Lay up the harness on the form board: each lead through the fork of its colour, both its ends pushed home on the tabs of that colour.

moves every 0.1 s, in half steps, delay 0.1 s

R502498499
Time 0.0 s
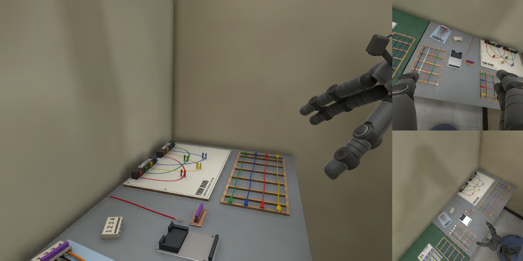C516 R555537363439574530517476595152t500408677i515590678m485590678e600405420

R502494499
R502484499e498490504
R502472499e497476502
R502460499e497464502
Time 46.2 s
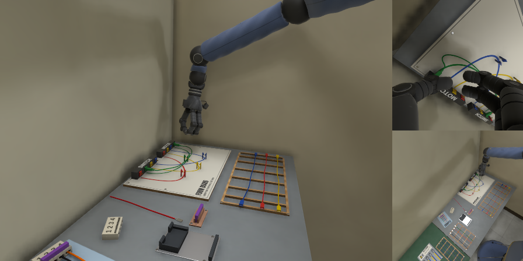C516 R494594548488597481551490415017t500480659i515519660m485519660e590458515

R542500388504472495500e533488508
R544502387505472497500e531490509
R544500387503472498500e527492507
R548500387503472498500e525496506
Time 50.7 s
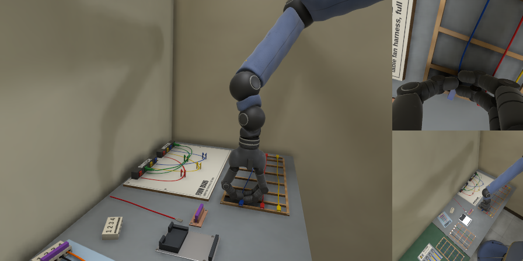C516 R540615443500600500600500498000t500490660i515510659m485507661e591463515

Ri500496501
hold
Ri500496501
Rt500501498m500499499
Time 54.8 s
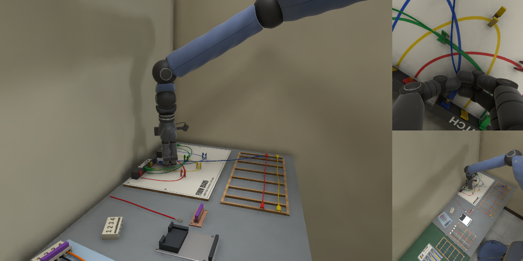C516 R476612505506599509523508403000t500494660i515508660m485509660e562464503

R498492497511510503500
R495494499507506500500
R491496501
R492498502
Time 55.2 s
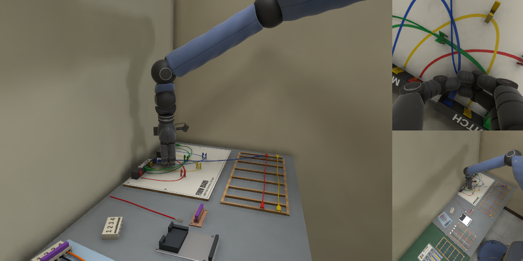C516 R475611505505598517516516403000t500494660i515508660m485509660e561464502

R491496501
R488494500
R485494502
R484496500t500505497i500497499
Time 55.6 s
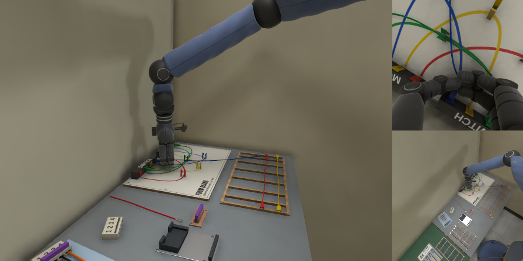C516 R473611506505598517516516403000t500494659i515508660m485510661e559464501

R484496500t500505496m500495497
R482496501
R480494502t500503498i500497499m500495498
R478494502
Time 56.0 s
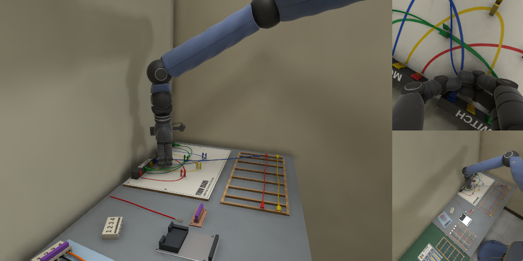C516 R472611506505598517516516403000t500495658i515508660m485512661e558465500

R473494502
R471494501t500504497i500496497m500492497
R471494501
R501496497
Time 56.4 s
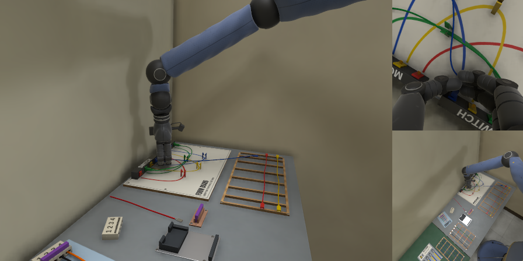C516 R471611507506598517517516403000t500496658i515509661m485515661e556465500

hold
hold
hold
Rt500503498i500497499m500493498
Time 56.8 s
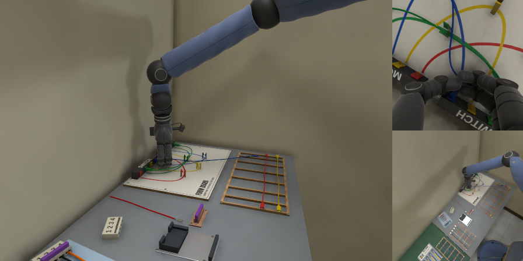C516 R471612507505598517517516403000t500496658i515508660m485513661e558465501

hold
Ri500496498m500492497
hold
hold
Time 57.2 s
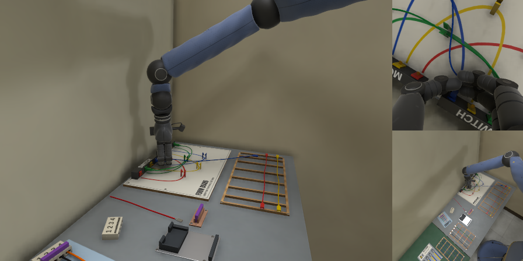C516 R471611506505598517516516403000t500496659i515508660m485513661e558465501

hold
hold
hold
hold
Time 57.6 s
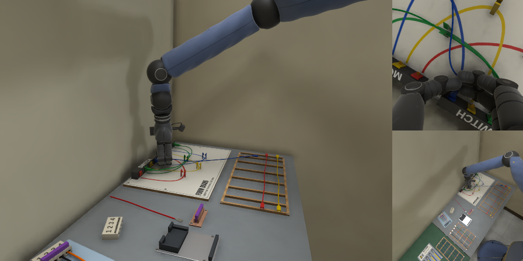C516 R471611506505598517516516403000t500496659i515508660m485513661e558465501

hold
R501494497t500504497
R506494494t500500498i500499498m500495497
Rt500492500i500505500m500501499
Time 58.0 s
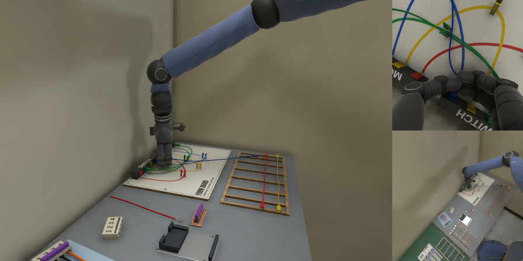C516 R472611506505598517516516403000t500495659i515508660m485513661e558465501

Rt500487500i500510500m500506499
R503494498t500486501i500510501m500507500
Rt500491500
hold
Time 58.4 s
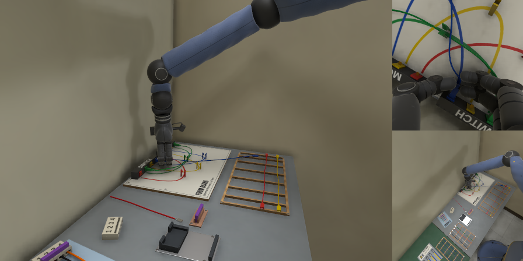C516 R472611506505598517516516403010t500484659i515515660m485516660e559464501

hold
Ri500501500
R501488497
R501470495
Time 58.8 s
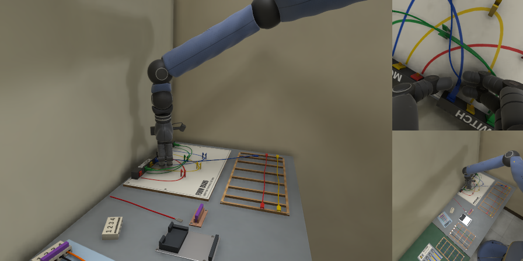C516 R472611506505598517516516403016t500480658i515518660m485519660e559464501

R508446493500504500500
R519422496498514501500
R536426506498528501500
R556448515498542501500e541484522
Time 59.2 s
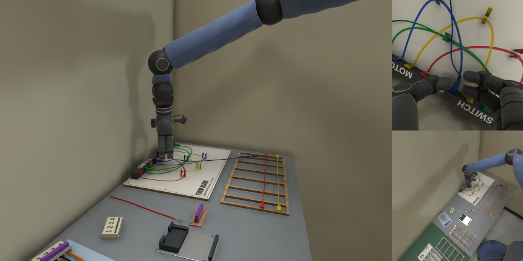C516 R474601506505599516511516402017t500480658i515519660m485519660e563460504

R570474523496552500500e551494523
R572490526496556500500e547502520
R575498527496556500500
R570500523497554502500
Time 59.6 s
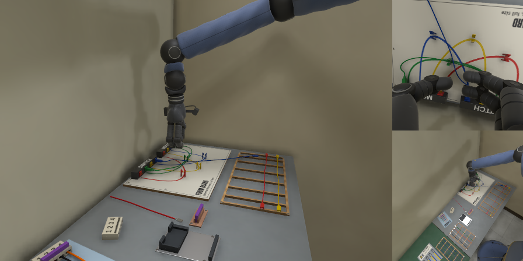C516 R487594510509599512475514404017t500480658i515519660m485519660e576457510

R574498525497554502500
R576500524497554502500
R573498524498554504500
R574500525498554504500
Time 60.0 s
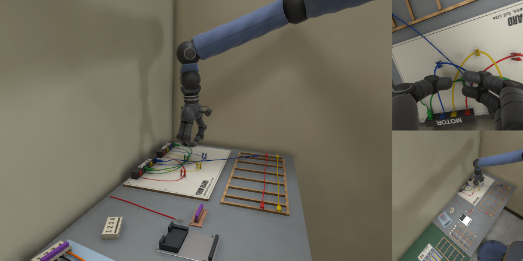C516 R502594516511599506439511422017t500480658i515519660m485519660e590458515

R574500525498554504500
R572498526498556504500
R574500525498556504500
R573498524498554504500
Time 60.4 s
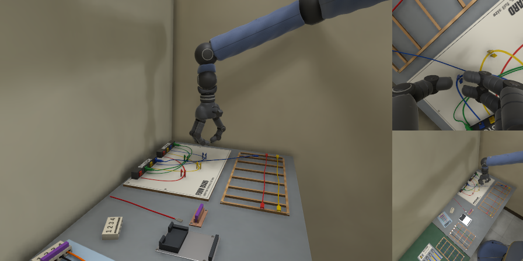C516 R518595522509600501412509453017t500480658i515519660m485519660e607457519

R573498524499552503500
R574498525499554503500
R573500524500554504500
R573500524502554503500
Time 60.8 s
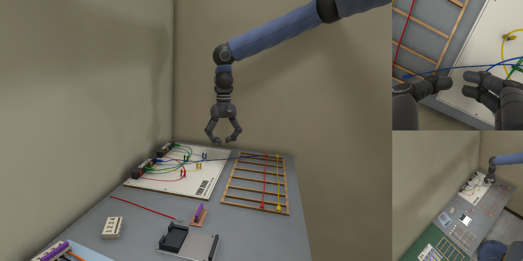C516 R533595528507600498401506492017t500480658i515519660m485519660e623455520

R573500524502554503500
R573498524500554504500
R573498524500554504500
R573500524501554502500
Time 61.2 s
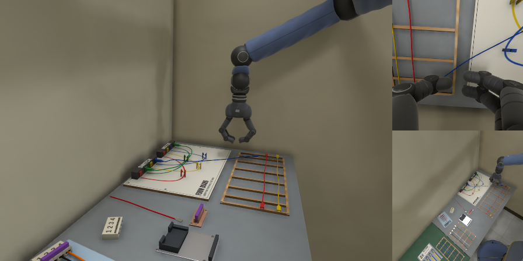C516 R549596534503600498406503533017t500480658i515519660m485519660e639452520

R570500523503552501500
R565498522503548501500
R557498517501540502500
R539498511501530502500
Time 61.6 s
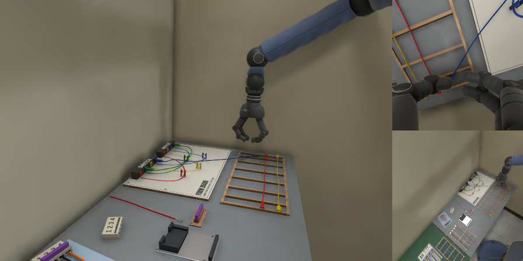C516 R564596540501600499425501566017t500480658i515519660m485519660e651448519

R525498506503518501500
R510498501500508500500
R503496498500502500500
R501496497
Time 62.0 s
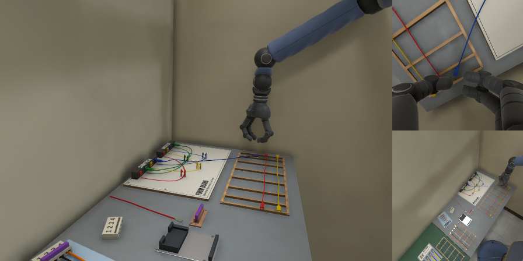C516 R569597542500600500436500577017t500480658i515519660m485519660e656447518

hold
hold
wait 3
R497512495497498502500
R493534492491496505500
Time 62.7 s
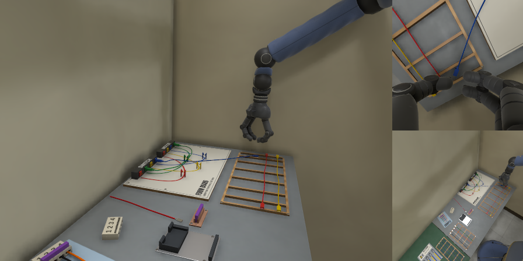C516 R569597542500600500436500577017t500480658i515519660m485519660e656446518

R488558491487496506500
R484572489485494507500
R490564492490496506500
R499544494
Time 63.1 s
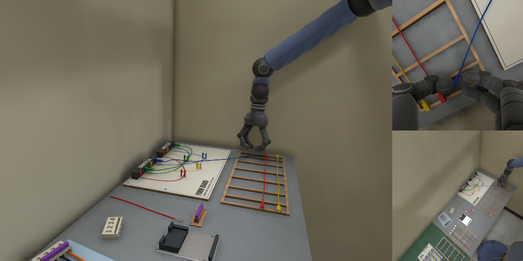C516 R566609540497600491434505575017t500480658i515519660m485519660e648450519

R502520496
hold
R503502498500500500500
Rt500499502
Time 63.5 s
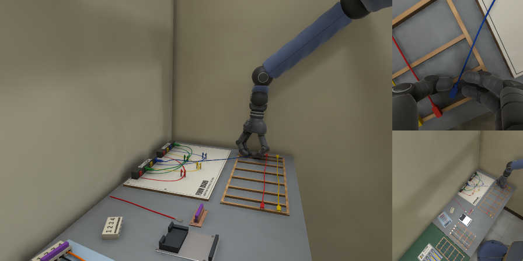C516 R566615539495599489433505574016t500481657i515518659m485519660e644451520

Ri500500501
R501500497t500503502i500497501m500496500
R498500497i500496501m500495500
R495500496t500503501i500496501m500495500
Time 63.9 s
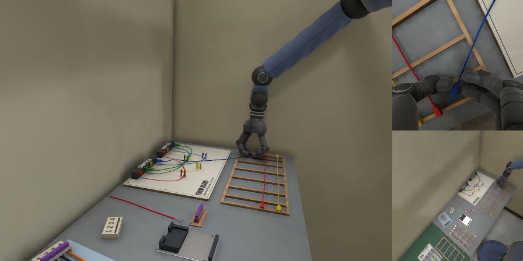C516 R566615539496599489433505574015t500481658i515518660m485518660e644451520

Rt500503501i500495500m500495500
Ri500495500m500495500
Rt500502501i500495500m500495500
Rt500502501i500495500m500495499
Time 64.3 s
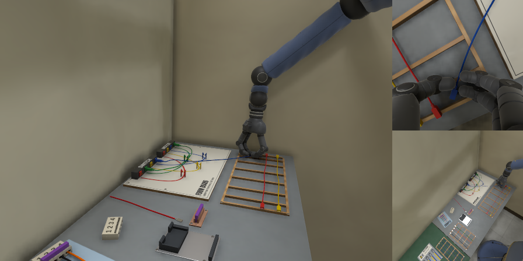C516 R565615539496599489433505574004t500485657i515512660m485512660e644452520

Rt500502501i500496500m500495499
Rt500503501i500496500m500495500
Ri500495500m500495500
Rt500503501m500501500
